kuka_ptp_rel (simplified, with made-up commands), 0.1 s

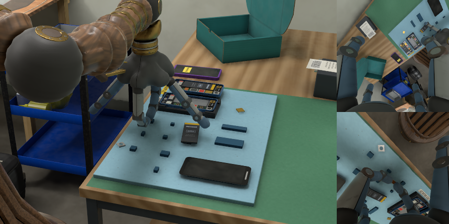R joints 30 76 -101 119 70 -88 4, 524 -12 37, 3 0 -100, 6 100 0, 10, tips 0 -15 164, 142 0 161, 0 15 163, -139 0 163. L joints -38 110 79 81 -108 -103 42, 738 283 450, 0 0 -100, 0 -100 0, 195, tips 0 110 179, 110 0 179, 0 -110 179, -110 0 179. Torso joints 338. Camera 793 -1040 629, -19 86 -47, 98 22 1

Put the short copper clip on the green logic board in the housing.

R: PTP_REL {A1 -2.89, A2 0.16, A3 1.04, A4 -2.63, A5 0.66, A6 -0.09, A7 0.09}
R: GRIP(0.0)
